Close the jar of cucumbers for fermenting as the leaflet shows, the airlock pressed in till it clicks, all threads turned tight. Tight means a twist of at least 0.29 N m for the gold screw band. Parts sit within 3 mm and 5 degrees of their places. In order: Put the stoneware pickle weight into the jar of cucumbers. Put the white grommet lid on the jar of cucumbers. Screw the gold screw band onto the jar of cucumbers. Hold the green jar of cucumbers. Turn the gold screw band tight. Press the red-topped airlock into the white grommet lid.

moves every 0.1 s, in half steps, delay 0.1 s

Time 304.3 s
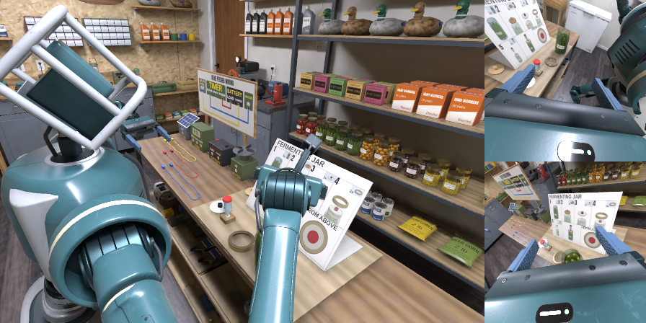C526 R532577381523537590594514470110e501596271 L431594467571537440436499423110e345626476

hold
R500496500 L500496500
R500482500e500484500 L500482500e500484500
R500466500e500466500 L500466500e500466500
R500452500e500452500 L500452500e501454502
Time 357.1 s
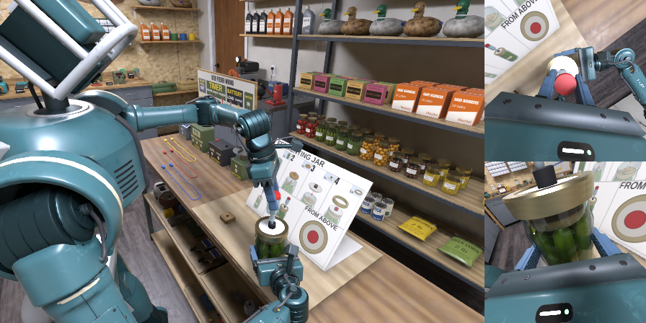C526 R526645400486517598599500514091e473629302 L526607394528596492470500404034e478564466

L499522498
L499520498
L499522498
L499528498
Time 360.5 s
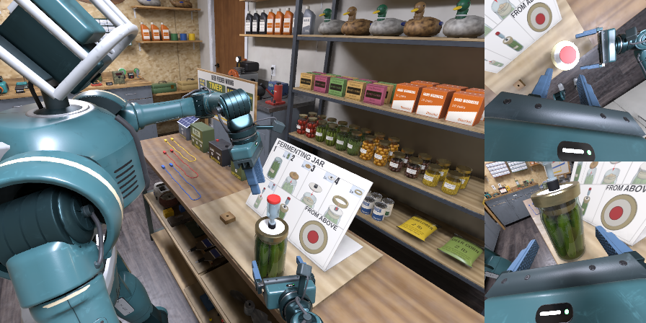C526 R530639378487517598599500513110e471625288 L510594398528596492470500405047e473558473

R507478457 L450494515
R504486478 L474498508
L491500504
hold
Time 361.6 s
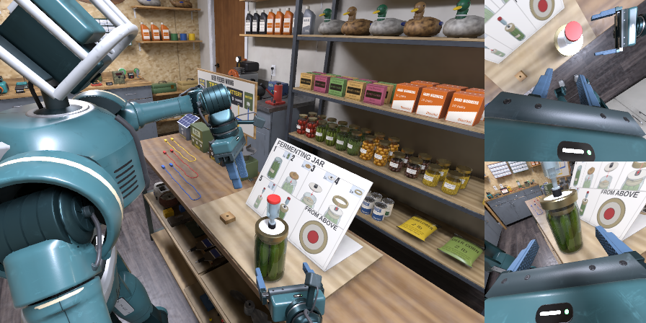C526 R530636372486517598599500514110e471623284 L503593400527596492470500405047e471558476

done
